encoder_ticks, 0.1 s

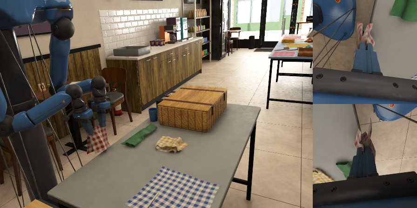R joints -57 -3 115 1 -102 -33, 274 94 929, 7 16 -98, -100 0 -7, 3. L joints 3 -28 135 10 -103 -91, 273 189 928, 8 -16 -98, 100 0 8, 3. Torso joints 764. Base. Camera 1139 -663 1451, -49 80 -34, 87 49 -7
1398,2016,3355,2064,884,1678,3,2084,1729,3585,2161,877,1012,3,764,0,0,2048

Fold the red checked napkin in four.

1398,2016,3356,2064,884,1677,0,2084,1729,3585,2160,877,1012,4,764,0,0,2048
